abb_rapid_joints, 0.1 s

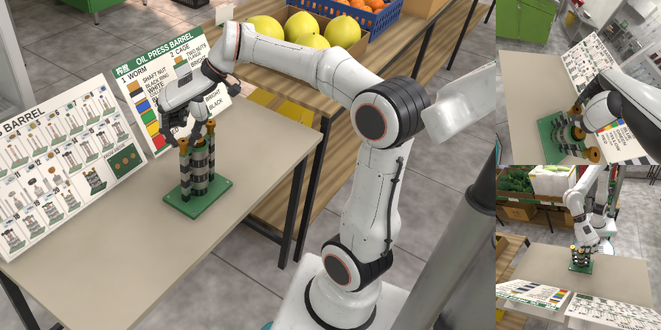R joints 28 -1 104 15 72 -91, 549 -116 234, -2 1 -100, 86 50 -1, 9, tips 19 45 176, 22 87 177, 9 62 94, -14 58 84, -30 58 76. Torso joints 406. Base. Camera 73 635 959, 27 -69 -67, -91 -41 6
MoveAbsJ [27.7,-1.4,104.4,15.2,72.5,-90.8], vmax, fine, tool0;
g_MoveTo 8.7;
Set_thumb [19.2,44.7,176.2];
Set_index [21.9,87.2,177.5];
Set_middle [9.1,62.1,94.1];
Set_ring [-13.8,58.0,83.7];
Set_little [-30.3,57.8,75.7];
Set_torso [406.0];
Set_base [0.0,0.0,0.0];

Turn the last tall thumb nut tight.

MoveAbsJ [24.9,-7.4,110.6,13.7,58.8,-68.2], vmax, fine, tool0;
g_MoveTo 0.0;
Set_thumb [25.9,72.8,167.2];
Set_index [25.7,62.6,168.6];
Set_middle [9.1,62.1,90.1];
Set_ring [-14.6,58.8,81.1];
Set_little [-30.3,58.8,72.7];
Set_base [-0.2,-0.2,0.0];
